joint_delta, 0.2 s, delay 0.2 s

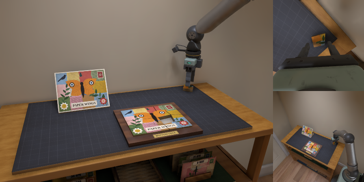R joints 39 29 -9 106 6 46 -7, 385 -360 56, 0 0 -100, -70 -72 0, 63. Torso joints 471. Base. Camera 942 545 449, -28 -87 -40, -95 30 1

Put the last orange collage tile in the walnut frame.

R501505501502501493498500
